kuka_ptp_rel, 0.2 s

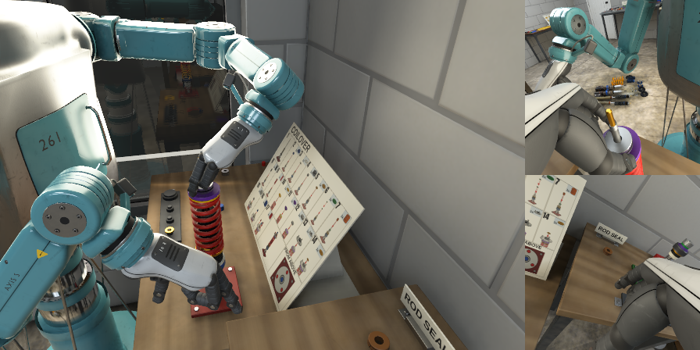R joints 17 17 -5 134 17 -102 23, 439 -220 920, 0 14 -99, 100 -4 0, 72, tips 15 -12 123, 16 105 124, 6 44 74. L joints 94 12 -93 72 134 -79 -43, 400 -19 996, -46 14 -88, 28 96 0, 29, tips 16 -16 124, 15 -77 126, 7 -44 71. Torso joints 303. Base. Camera 573 -535 1329, -10 85 -51, 99 12 0

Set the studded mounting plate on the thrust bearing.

R: GRIP(71.6)
L: GRIP(29.1)
